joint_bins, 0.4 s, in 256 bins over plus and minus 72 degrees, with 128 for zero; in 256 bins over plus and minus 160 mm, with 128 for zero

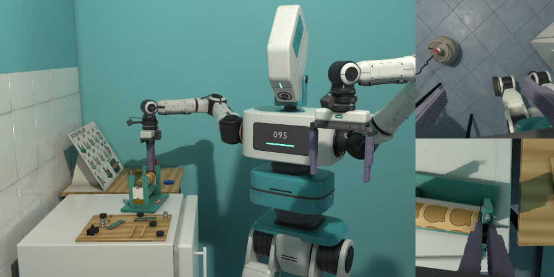R joints 77 141 -77 108 -79 91 34, 73 -627 137, 0 0 -100, -92 -40 0, 8. L joints -12 137 35 111 -42 87 -140, 353 263 299, 0 0 -100, 0 -100 0, 128. Torso joints 355. Base. Camera 1494 613 607, -82 -55 -18, -55 83 -1

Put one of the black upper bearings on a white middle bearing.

128 128 128 128 128 128 128 47 128 128 128 128 128 128 128 255 128 128 128 128
